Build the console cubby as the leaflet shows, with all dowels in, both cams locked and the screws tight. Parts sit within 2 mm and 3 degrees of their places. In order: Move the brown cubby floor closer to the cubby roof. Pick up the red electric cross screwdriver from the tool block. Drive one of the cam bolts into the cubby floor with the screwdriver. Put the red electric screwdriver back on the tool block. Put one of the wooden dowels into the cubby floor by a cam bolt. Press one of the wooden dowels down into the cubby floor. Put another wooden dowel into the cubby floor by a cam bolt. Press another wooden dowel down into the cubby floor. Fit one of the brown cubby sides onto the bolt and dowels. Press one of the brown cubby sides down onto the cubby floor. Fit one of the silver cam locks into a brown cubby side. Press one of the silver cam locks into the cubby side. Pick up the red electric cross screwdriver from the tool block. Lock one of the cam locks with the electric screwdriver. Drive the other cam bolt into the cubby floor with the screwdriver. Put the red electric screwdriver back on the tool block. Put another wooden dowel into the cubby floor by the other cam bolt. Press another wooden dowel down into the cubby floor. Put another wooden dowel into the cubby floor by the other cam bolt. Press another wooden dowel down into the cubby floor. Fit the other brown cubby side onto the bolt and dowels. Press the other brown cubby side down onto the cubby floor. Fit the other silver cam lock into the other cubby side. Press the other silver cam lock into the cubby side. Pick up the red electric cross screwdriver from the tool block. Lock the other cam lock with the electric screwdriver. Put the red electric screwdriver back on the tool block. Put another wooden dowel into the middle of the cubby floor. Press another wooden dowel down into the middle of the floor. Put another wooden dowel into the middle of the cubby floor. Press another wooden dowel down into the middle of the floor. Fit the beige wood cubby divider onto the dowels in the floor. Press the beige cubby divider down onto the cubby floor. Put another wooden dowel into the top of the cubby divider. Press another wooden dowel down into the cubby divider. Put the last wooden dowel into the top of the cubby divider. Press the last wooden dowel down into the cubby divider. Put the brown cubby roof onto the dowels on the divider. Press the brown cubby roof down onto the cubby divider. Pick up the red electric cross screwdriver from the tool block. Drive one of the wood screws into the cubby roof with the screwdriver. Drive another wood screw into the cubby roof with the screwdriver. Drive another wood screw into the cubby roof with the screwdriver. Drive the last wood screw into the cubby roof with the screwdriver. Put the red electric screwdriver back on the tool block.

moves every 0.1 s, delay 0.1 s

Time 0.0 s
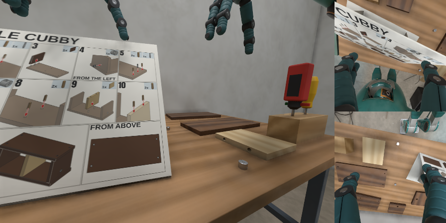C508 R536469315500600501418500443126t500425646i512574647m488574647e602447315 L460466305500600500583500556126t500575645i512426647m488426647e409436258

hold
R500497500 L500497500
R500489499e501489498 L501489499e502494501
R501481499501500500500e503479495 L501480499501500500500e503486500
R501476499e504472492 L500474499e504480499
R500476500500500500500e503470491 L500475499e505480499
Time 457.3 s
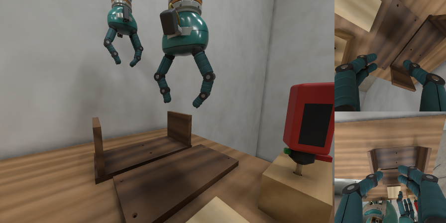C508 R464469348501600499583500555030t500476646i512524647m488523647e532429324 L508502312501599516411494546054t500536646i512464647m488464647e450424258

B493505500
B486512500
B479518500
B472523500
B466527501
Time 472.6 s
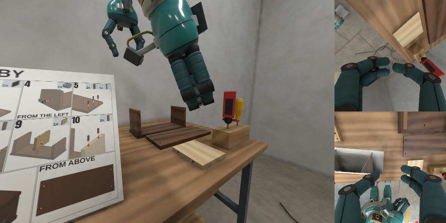C508 R466464346501600499583500555044t500469646i512530647m488530647e532427323 L515502301544585529513462591004t500513630i512491631m488492630e423432256

R502498497 L503479494519526503500e487496491
R501499497 L503479495520525504500e489497492
R501500497 L502480495520524504500
R502499498 L502479495521524505500
R502499498 L503479494521523505500
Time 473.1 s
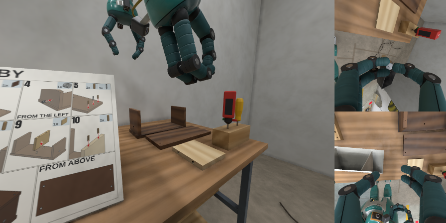C508 R466464345501600499583499555044t500469646i512530647m488530647e533426322 L516490298554576536553436555004t500513630i512491631m488492630e416430251

R501499498 L503479495522522505500
R501500498 L503480495523522505500
L503480495523521506500
R501500499 L503480495524520506500e494494491
L503481495523519506500
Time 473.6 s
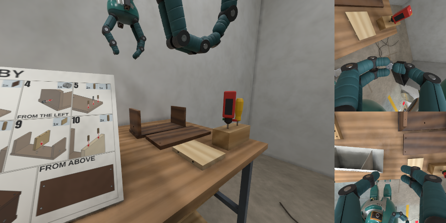C508 R467464344501600499583499555044t500469646i512530647m488530647e534426323 L518479295564564542572430498004t500513630i512491631m488492630e411430247

L502484495520516506500
R500500499 L501489497515511504500
L501493499509507502500
L500497500504503501500
L500499500
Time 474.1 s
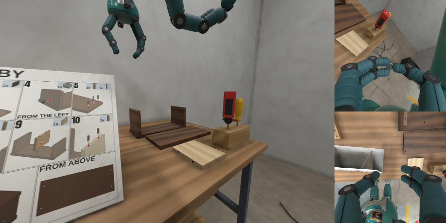C508 R467464343501600499583500555044t500469646i512530647m488530647e535426323 L519472294569557545572441463004t500513630i512491631m488492630e408428244

hold
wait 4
R500499500
hold
hold
hold
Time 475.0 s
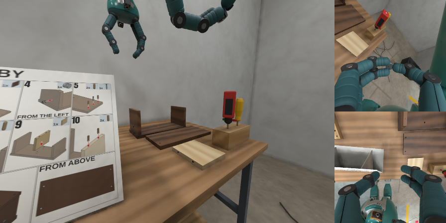C508 R467463343501600499583499555044t500469646i512530647m488530647e535426322 L519472294569557545572442463004t500513630i512491631m488492630e408428244

B503499500
B512495500
B525491500
B537486499
B546483499
B553480499
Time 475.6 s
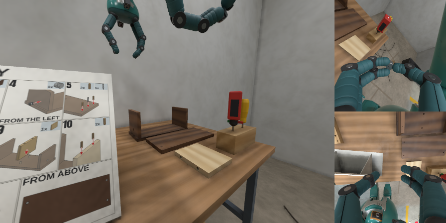C508 R467463343501600500583499555044t500469646i512530647m488530647e535426323 L519472293569557545572442463004t500513630i512491631m488492630e408428245

B557479499
B557479499
B554480499
B549482499
B541485500
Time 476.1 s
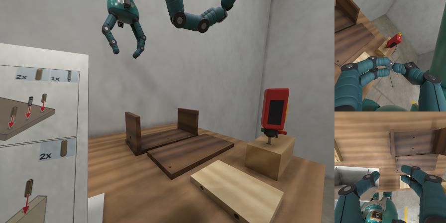C508 R467464343501600499583500555044t500469646i512530647m488530647e535425322 L519472294569557545572441463004t500513630i512491631m488492630e408428244

B530489500
B517493500
hold
hold
hold
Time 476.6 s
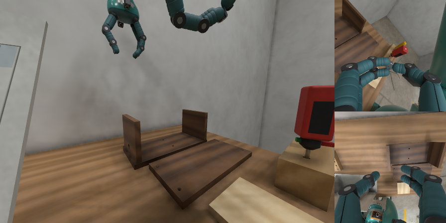C508 R467464343501600499583500555044t500469646i512530647m488530647e535425322 L519472294569557545572441463004t500513630i512491631m488492630e408428243

hold
hold
hold
hold
hold
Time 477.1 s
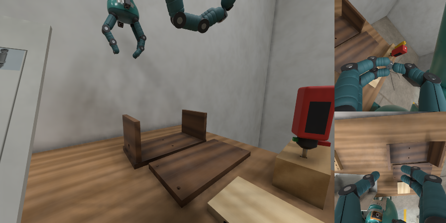C508 R467463343501600499583499555044t500469646i512530647m488530647e535426322 L519472294569557545572442463004t500513630i512491631m488492630e408428244

hold
R501501499 L496500501504503501500t500497498m500501500
R502502497 L492500502509506503500
R502505495 L489500503513508504500
R503510494 L487500504516510505500t500498499
